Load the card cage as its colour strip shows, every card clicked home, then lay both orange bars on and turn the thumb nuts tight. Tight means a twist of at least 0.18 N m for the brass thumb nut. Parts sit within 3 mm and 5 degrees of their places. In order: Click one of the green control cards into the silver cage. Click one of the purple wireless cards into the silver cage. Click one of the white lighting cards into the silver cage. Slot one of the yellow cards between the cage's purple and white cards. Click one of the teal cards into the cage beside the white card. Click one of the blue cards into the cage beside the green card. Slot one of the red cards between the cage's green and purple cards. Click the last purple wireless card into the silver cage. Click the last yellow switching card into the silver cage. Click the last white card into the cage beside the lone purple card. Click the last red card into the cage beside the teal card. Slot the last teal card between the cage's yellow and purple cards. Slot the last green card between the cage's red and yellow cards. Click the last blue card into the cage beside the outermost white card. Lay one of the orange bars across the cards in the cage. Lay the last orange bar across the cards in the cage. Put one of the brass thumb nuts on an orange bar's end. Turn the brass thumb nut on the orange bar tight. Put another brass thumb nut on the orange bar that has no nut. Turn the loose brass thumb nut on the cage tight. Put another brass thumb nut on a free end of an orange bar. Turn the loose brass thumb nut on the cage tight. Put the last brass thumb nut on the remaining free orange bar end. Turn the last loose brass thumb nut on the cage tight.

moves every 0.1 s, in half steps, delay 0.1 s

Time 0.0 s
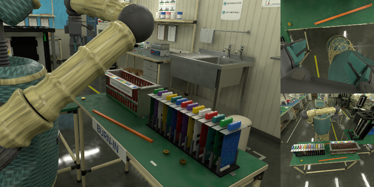C518 R424543523500600500521500402112e497503429

hold
R500496500
R500488500e500488500
R500478500e500476500
R497466499e500464500
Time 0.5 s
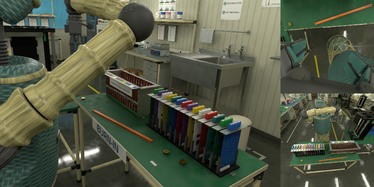C518 R424541523500600500521500402112e497503429

R497456499e500458500
R500448500e497452499
R500450500e497456499
R500456500e500460500
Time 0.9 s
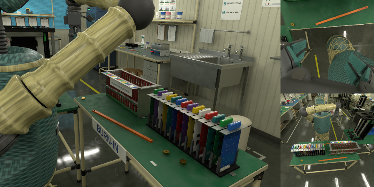C518 R424533523500600500521500402112e497494429

R500460500e500460500
R500458500e500458500
R500460500e500460500
R500460500e500460500
